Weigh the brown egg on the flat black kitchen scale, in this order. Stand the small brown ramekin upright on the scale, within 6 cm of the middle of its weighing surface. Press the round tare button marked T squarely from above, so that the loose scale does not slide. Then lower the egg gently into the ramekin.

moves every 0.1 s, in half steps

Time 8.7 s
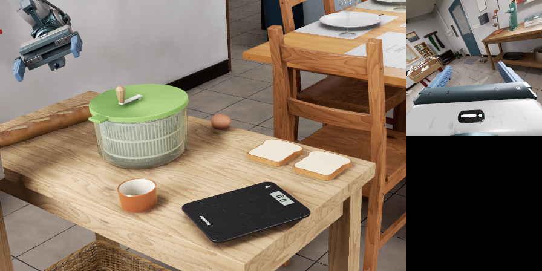C522 R416589569516507402406530487110e353517609

hold
R511510499501488508500
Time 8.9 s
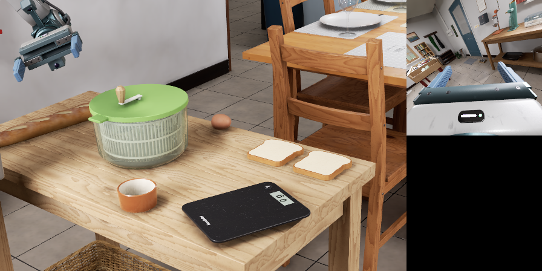C522 R416589569516507402406530487110e353517609

R527526499503470521500
R538538498507456529500
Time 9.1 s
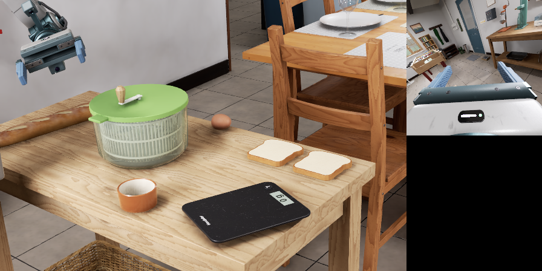C522 R420592569527510404406522475110e353517608

R541542498508452533500
R543542499508450533500
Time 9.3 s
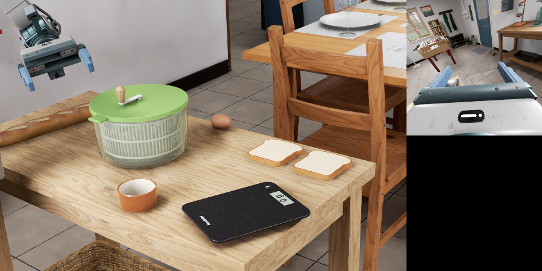C522 R424597569541517411409512460110e352515605

R543544499507450535500
R541544501508450533500
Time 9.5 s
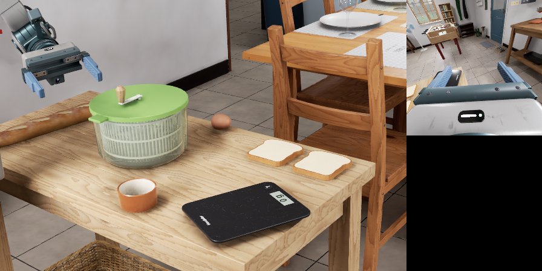C522 R428601569554525419416503445110e351513602

R540544502508452533500
R539544504508452533500
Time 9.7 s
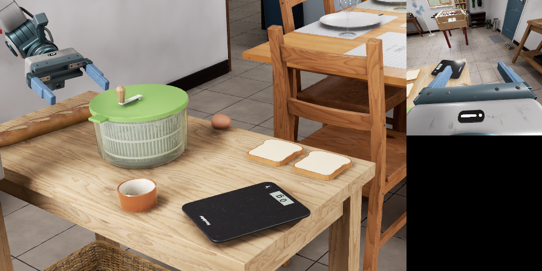C522 R432606569563534430426496432110e351512598

R539544504507450535500
R536544504508450533500
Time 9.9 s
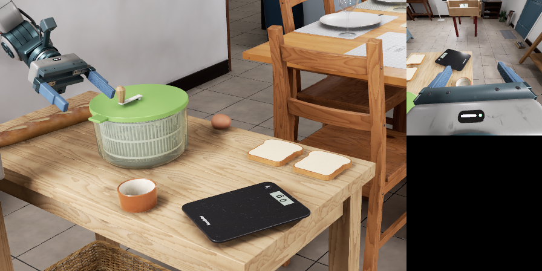C522 R435609570568541439436491423110e350510594

R534544503508450533500
R535544506507450532500
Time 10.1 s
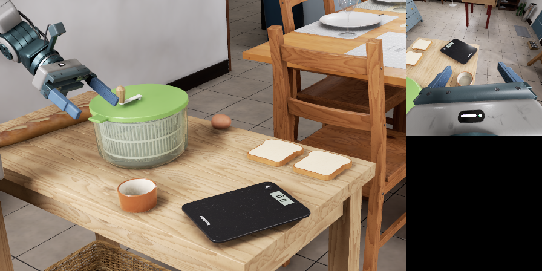C522 R439615570572553455456486411110e351509590

R533544504507450532500
R532544506508450533500
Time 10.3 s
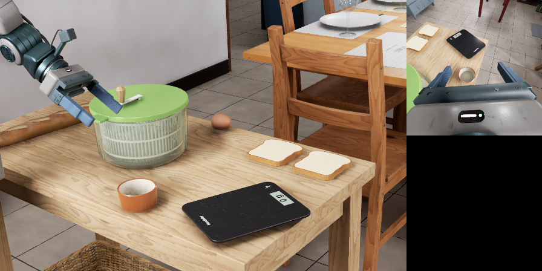C522 R442619571572562469474484405110e352509587

R530544505507452535500
R526540504505456531500
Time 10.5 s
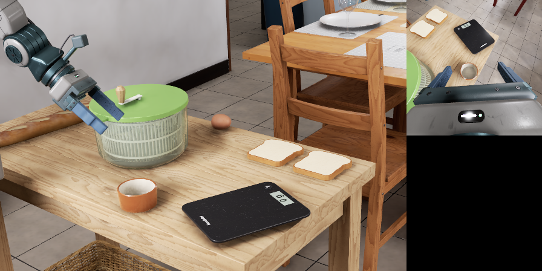C522 R445624571568571482491484402110e355509583

R520534504505464525500
R516528503506470521500
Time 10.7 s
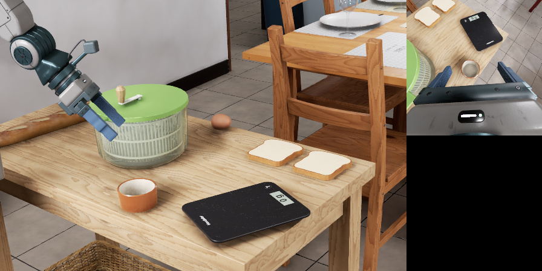C522 R447627572564577491504485401110e358510579

R513526503506470521500
R514528502505470522500
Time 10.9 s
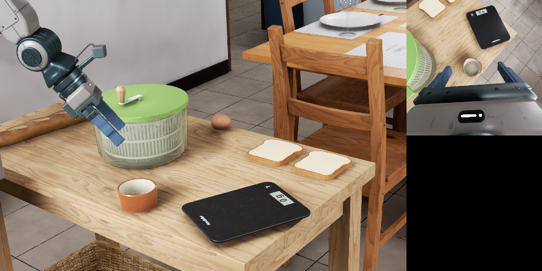C522 R448630572558581499515488402110e362510573

R514528502505470522500
R515530504505468522500
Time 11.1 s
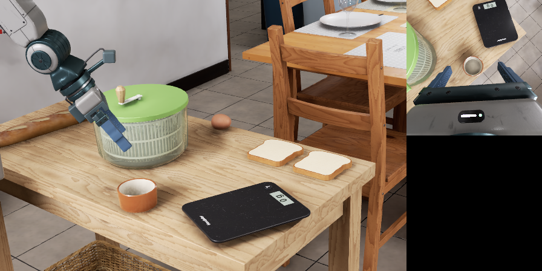C522 R449633572551586506526491404110e365512566

R513536506506460526500
R510538506506458526500
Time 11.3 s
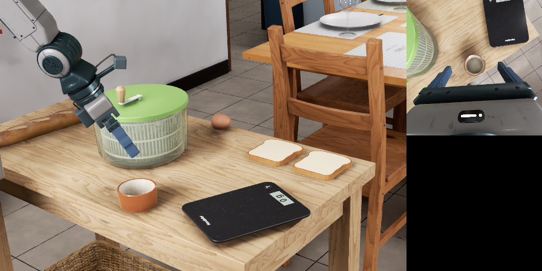C522 R450637573542590514540496409110e370515559

R505526504506472518500
R500510503
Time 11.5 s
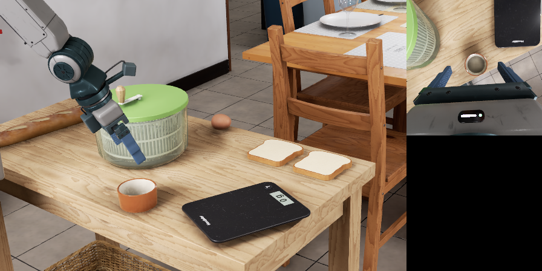C522 R451639573536591519547499412110e374518554

hold
hold
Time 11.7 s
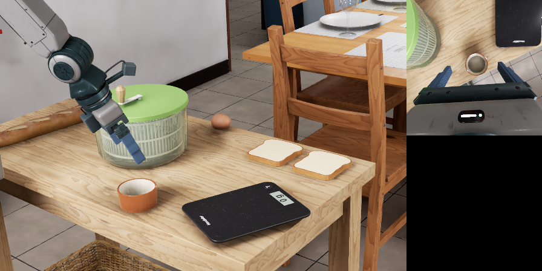C522 R451639573536591519548500412110e374518553

R501506498
R501530498e521516500
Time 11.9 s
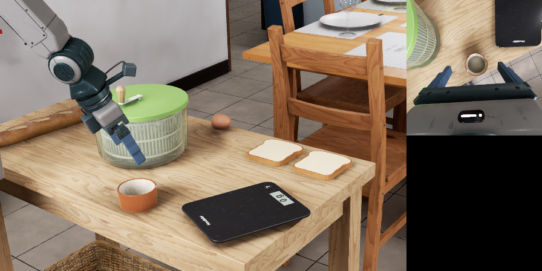C522 R451640573536591519548500412110e374518553

R504560495e544530495
R507584495e559546489
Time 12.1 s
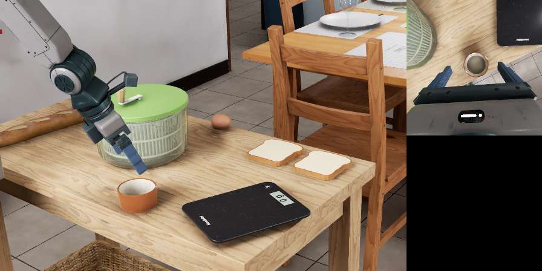C522 R451647573536591519548500412110e378521553

R510592495e564556480
R508586499
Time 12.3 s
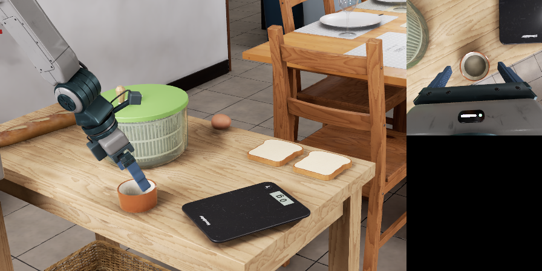C522 R452656572535591519548500412110e384526551

R509572502
R507556504
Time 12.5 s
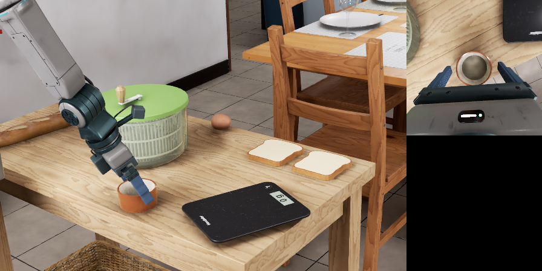C522 R453663573536591519548500412110e389532549

R505542504500500500500
R503524503
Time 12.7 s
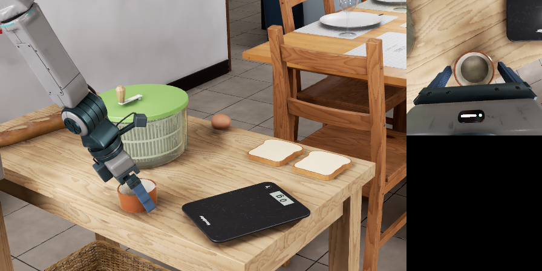C522 R454667573535592519548500412110e392536547

hold
hold
hold
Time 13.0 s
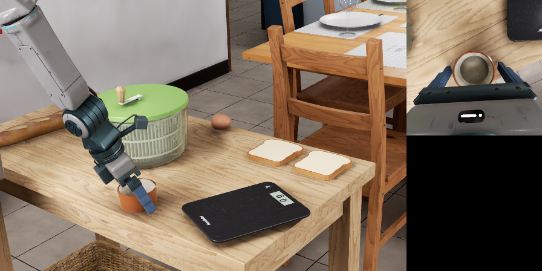C522 R454667573535591519548500412110e393537547

hold
R500500500500500500462
hold
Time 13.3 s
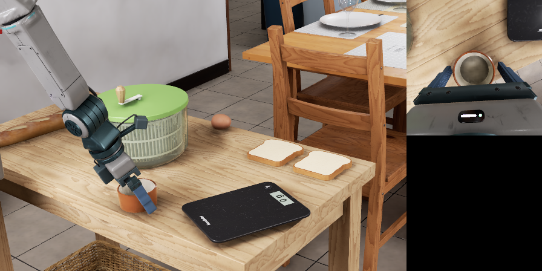C522 R454667573535591519548500412110e393536547

hold
hold
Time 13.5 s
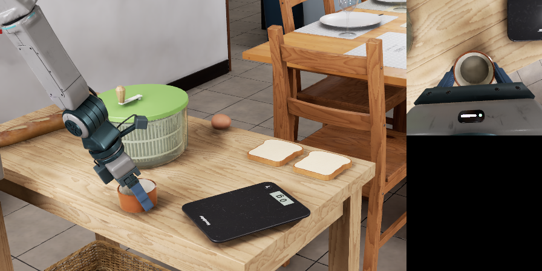C522 R454667573535591519548500412080e393537547

R500494500
R501470498500502500500
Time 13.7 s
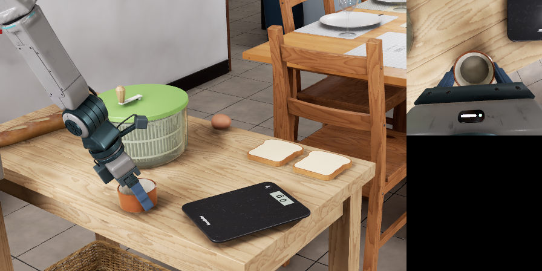C522 R454667573535592519548500412080e393536547

R505442497500504500500
R522420490500506500500e463446563
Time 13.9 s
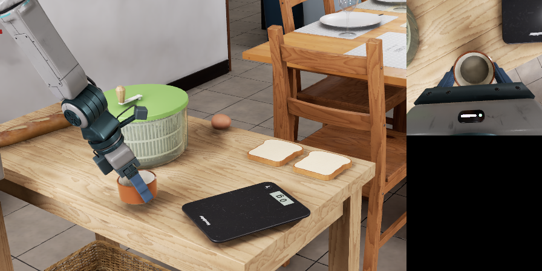C522 R454660573536592519546500411080e390532550

R544414482500508500500e469456574
R574430471500508500500
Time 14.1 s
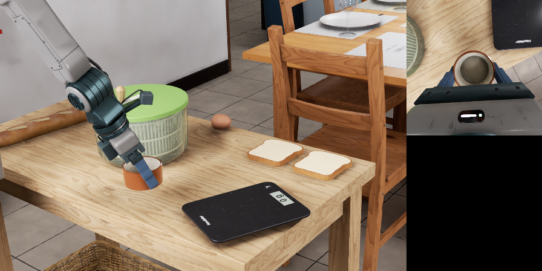C522 R460652571536591518544500410080e387528557

R590454461500508500500
R604478454500508500500
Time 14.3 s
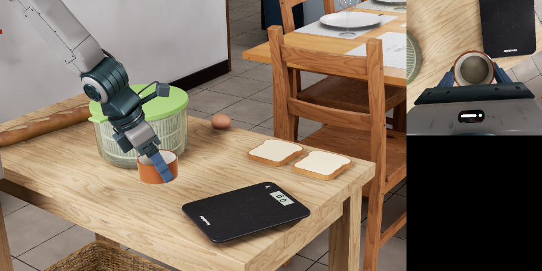C522 R469648566536592517541501409080e388528562

R607490454498510499500
R603498456498508499500e551558520
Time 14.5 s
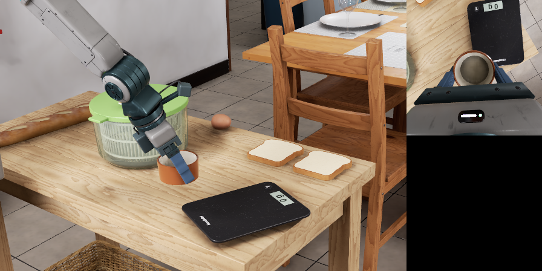C522 R480647561537592515538500408080e393533564

R595502459500508497500e549560513
R583510463
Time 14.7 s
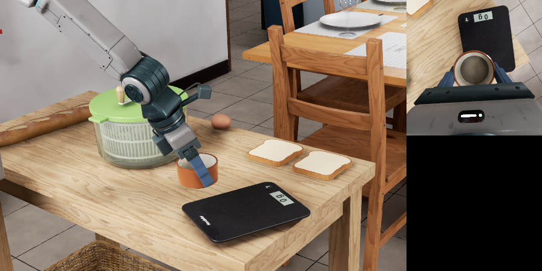C522 R489648558537592514536500407080e398539565

R568522469
R544536479500502500500
